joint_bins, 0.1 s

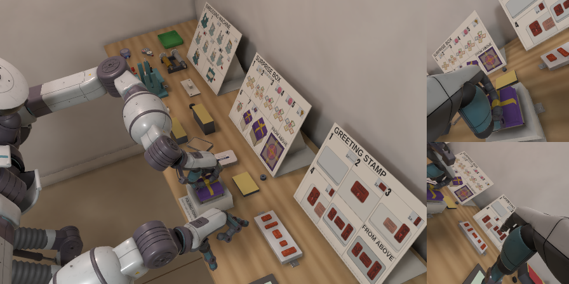R joints 144 102 -94 104 101 -47 -26, 646 -660 1041, 41 -6 -91, 86 36 37, 83, tips 22 -13 152, 22 125 154, 9 55 92. L joints 135 -11 -96 81 64 -99 102, 702 -324 935, 3 11 -99, -97 -24 -5, 5, tips 25 -39 134, 27 -74 135, 9 -55 81. Torso joints 306. Camera 441 -1375 2011, 21 74 -64, 92 -38 -12

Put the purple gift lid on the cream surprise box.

128 128 128 128 128 128 128 179 128 128 128 128 128 128 128 128 128 127 128 127 128 127 128 129 0 128 128 128 128 128 128 128 128 128 128
